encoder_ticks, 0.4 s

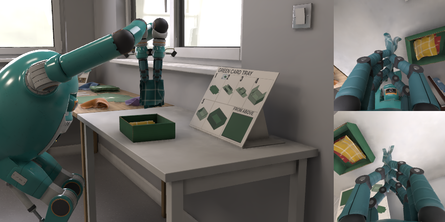R joints 143 41 -71 90 107 -100 -5, 479 31 213, 9 1 -100, 2 100 1, 0, tips 0 -7 145, 12 7 146, -12 5 147. L joints 144 45 -79 75 -65 103 -26, 536 30 215, -7 0 -100, -2 -100 0, 0, tips 0 8 146, 12 -5 147, -12 -4 147. Torso joints 272. Base. Camera 522 -1739 365, 3 99 -17, 100 -3 -1
3680,2512,1238,3077,3265,906,1989,0,0,-7,145,12,7,146,-12,5,147,3689,2559,1144,2905,1304,3220,1747,0,0,8,146,12,-5,147,-12,-4,147,272,0,0,2048

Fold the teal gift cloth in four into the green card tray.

3676,2528,1243,3095,3268,903,1991,0,0,3,141,12,1,143,-12,-3,144,3691,2546,1146,2897,1305,3219,1754,0,0,-2,142,12,3,144,-12,6,143,272,0,0,2048
